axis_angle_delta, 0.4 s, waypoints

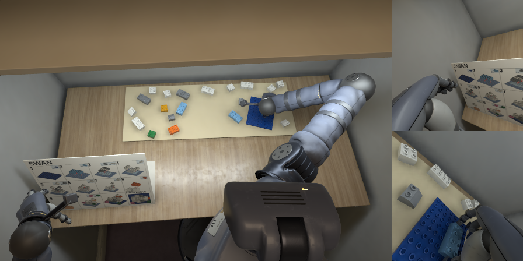R 270 -562 37, -22 -11 -97, 47 -88 0, 44, tips 15 7 124, 17 87 125, 6 46 62, -10 43 56, -22 42 50. L 503 314 340, 0 0 -100, -100 0 0, 96, tips 15 12 123, 21 -106 124, 4 -106 125, -13 -107 122, -28 -104 102. Camera 167 85 1098, 24 -29 -93, -74 -68 2

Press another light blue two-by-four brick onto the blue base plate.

right position: -0.1 0.5 2.4; rotation: 0.01 -0.18 -0.98 4.0; gripper: 5.0; thumb: 0.0 -0.4 0.0; index: -0.1 0.4 0.0; middle: 0.0 -0.1 1.0; ring: 0.0 -0.3 0.8; little: 0.1 -0.3 0.6
left position: 0.0 0.0 0.0
